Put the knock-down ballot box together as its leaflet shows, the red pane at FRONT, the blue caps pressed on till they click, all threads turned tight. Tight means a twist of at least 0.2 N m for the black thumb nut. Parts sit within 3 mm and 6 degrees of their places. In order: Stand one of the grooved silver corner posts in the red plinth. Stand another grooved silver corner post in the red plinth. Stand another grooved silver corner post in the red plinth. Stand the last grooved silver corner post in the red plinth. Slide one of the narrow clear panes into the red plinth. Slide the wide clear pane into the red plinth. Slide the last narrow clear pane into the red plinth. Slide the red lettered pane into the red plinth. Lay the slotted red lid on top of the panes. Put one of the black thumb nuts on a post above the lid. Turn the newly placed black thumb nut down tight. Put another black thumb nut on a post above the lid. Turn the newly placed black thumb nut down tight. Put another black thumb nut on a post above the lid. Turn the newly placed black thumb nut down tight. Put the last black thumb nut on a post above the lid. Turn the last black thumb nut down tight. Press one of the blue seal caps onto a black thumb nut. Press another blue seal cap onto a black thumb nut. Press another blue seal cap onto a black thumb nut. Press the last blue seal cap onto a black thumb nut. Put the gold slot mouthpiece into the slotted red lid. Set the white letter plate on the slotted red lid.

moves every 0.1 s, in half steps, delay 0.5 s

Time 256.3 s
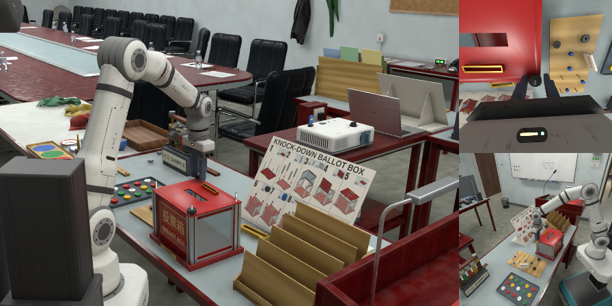C519 R476648614500600499451500587034e437544543

R498500500500612500500
R500500500500612500500
R500500500500612500500
R500500500500612500500
R500500500500612500500
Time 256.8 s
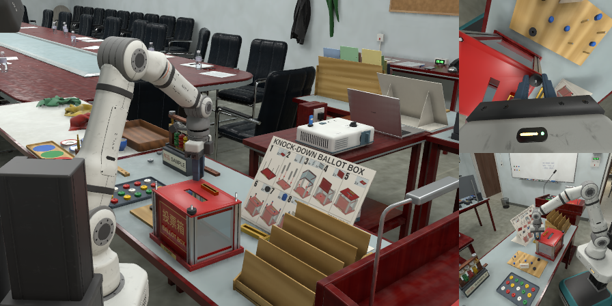C519 R476648614500600499551501586026e437544543

R500500502500612500500
R500500502500612500500
R500500502500612500500
R500500500500612500500
R500500500500612500500
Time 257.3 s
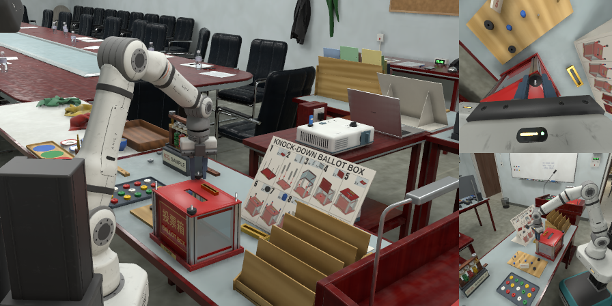C519 R476648614499600499600501499026e437544543

R500500500500612500500
R500500500500612500500
R500500500500612500500
R500500500500612500500
R500500500498612500500
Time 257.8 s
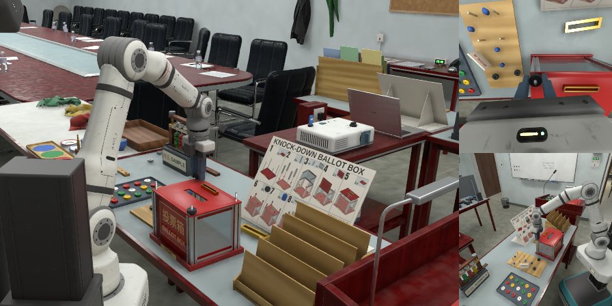C519 R476648614499600500549500413026e437544543

R500500500498612500500
R500500500500610500500
R500500500500610500500
R500500500500612500500
R500500500500612500500
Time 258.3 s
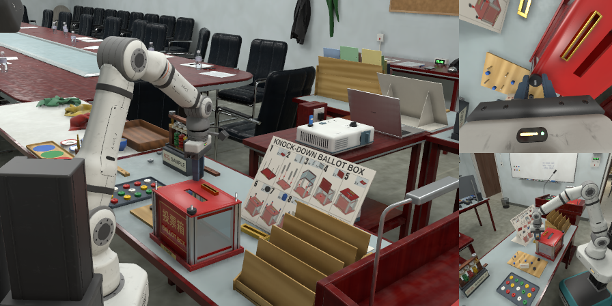C519 R476648614500600500449499414026e437544543

R500500500500602500500
R500500500500564500500
hold
hold
hold
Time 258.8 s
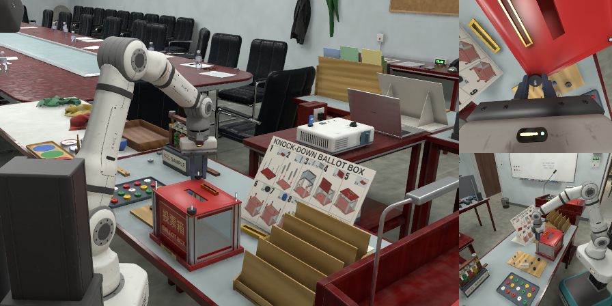C519 R476648614500600499400500501026e437544543

R500500500500454500510
R500500500500408500508
R500500500500390500500
R500500500500388500500
R500500500500388500500
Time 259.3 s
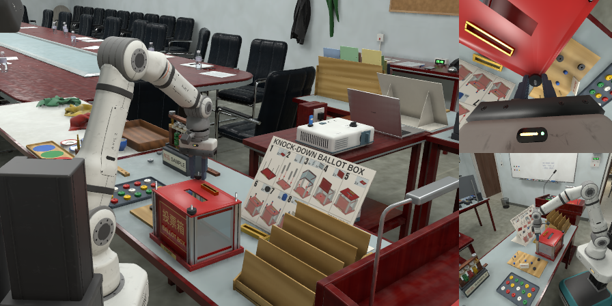C519 R476648614500600499404500529026e437544543

R500500500500388500500
R500500500500388500500
R500500500500388500500
R500500500500388500500
R500500500500388500500
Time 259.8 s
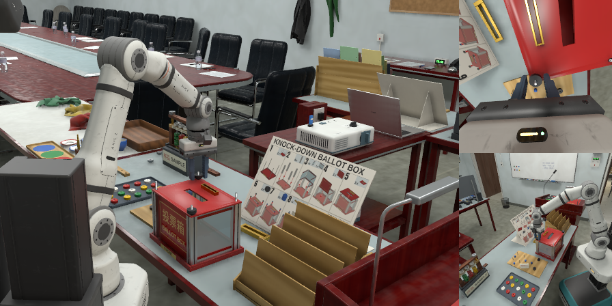C519 R476648614500600500422499438034e437544543

R500500498500390500500
R500500498500390500500
R500500500500388500500
R500500502500388500500
R500500500500388500500
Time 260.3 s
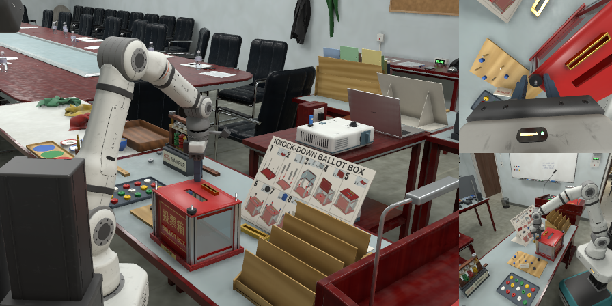C519 R476648614500600500515500401034e437544543

R500498500500388500500
R500498500500390500500
R500500500500390498500
R500502500500388498500
R500500500500388500500
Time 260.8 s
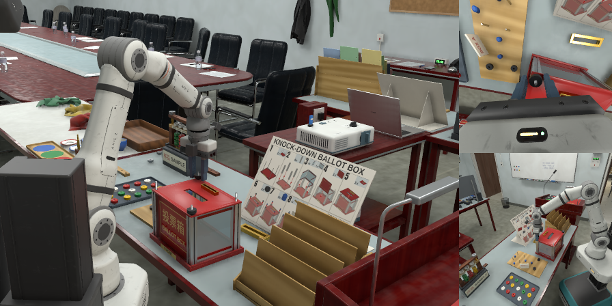C519 R476649614499600500593501463034e437544543

R500500500500388500500
R500500500500388500500
R500500500500388500500
R500500500500390500500
R500500498500390500500
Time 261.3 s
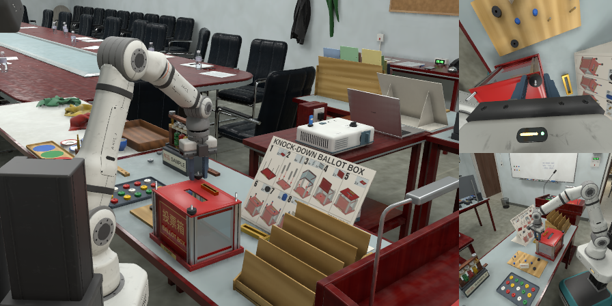C519 R476648614500600500579501562034e437544543

R500498498500388500500
R500500500500388500500
R500500500500396500500
R500500500500434500500
hold
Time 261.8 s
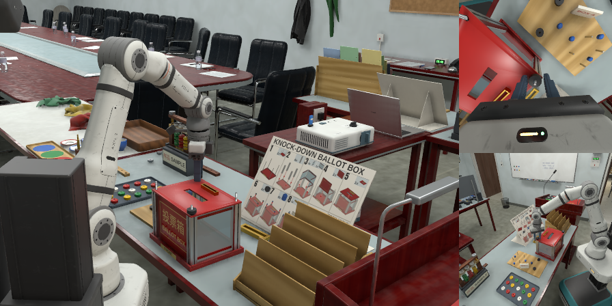C519 R476648614499600499487501599034e437544543

hold
hold
R500500500500546500466
R500500500500592500500
R500500500500612500500
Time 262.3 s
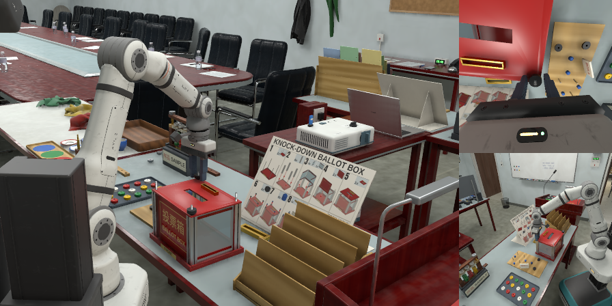C519 R476648614500600499425500566034e437544543

R500500500500612500500
R500500500500612500500
R500500500500612500500
R500500500500612500500
R500500500500612500500
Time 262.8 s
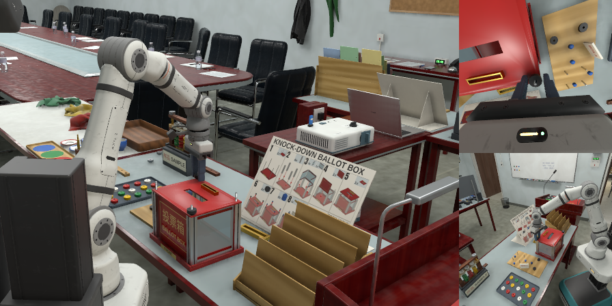C519 R476648614499600499470501595025e437544543

R500500500500612500500
R500500500500612500500
R500500500500612500500
R500500500500612500500
R500500500500612500500
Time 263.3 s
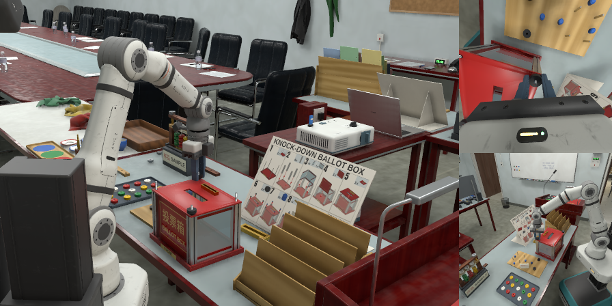C519 R476648614499600500568501573024e437544543

R500500500500612500500
R500500500500612500500
R500500500500612500500
R500500500500610500500
R500500500500610500500
